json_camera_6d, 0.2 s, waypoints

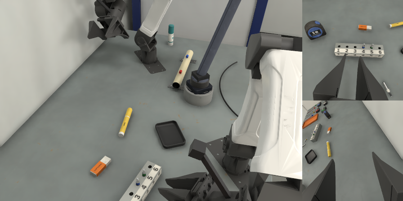R -189 -234 996, -25 88 -39, -89 -5 45, 75. L 32 169 548, -75 19 64, 54 -40 74, 26. Camera 613, 0 -78 -63
{"right": {"position": [-0.189, -0.234, 0.996], "rotation": [-0.377, -0.464, -0.802, -0.892, -0.051, 0.449], "gripper": 0.075}, "left": {"position": [0.032, 0.169, 0.548], "rotation": [-0.392, -0.898, -0.199, 0.537, -0.399, 0.744], "gripper": 0.026}}

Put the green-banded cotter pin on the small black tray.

{"right": {"position": [-0.189, -0.234, 0.996], "rotation": [-0.377, -0.464, -0.802, -0.892, -0.051, 0.449], "gripper": 0.075}, "left": {"position": [0.030, 0.167, 0.552], "rotation": [-0.351, -0.932, -0.086, 0.612, -0.298, 0.733], "gripper": 0.026}}
